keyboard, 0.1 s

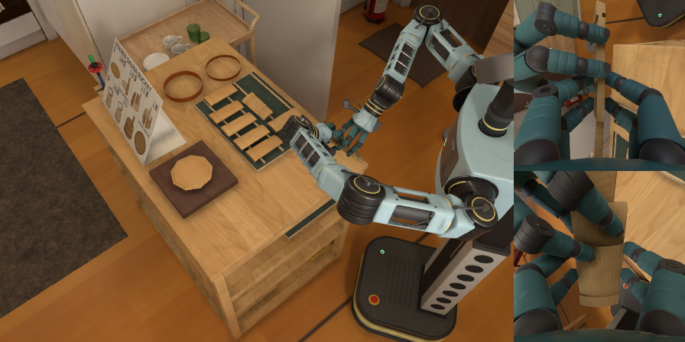R 229 1099 848, -57 73 -39, 5 50 86, 50, tips 19 -33 131, 19 33 131, -19 34 131, -19 -34 131. L 197 1084 855, 61 70 37, -57 71 -41, 7, tips 19 11 130, 19 -12 131, -19 -10 131, -19 11 131. Base. Camera 1328, -4 82 57, 100 5 0

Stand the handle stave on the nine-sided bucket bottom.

R> a1 s1 x14 L> a1 s1 x7 B 12 17 -0.7
